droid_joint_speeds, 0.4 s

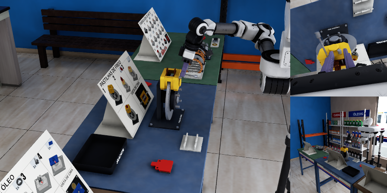R joints 83 100 -67 126 -78 91 -138, 632 -104 268, 25 3 -97, -8 100 1, 28. Torso joints 663. Base. Camera 312 1383 943, 28 -84 -47, -95 -31 -2

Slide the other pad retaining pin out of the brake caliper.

[-0.02, -0.05, -0.10, 0.03, -0.09, -0.06, 0.02, 0.82, 0.000, 0.000, 0.000, 0.000]
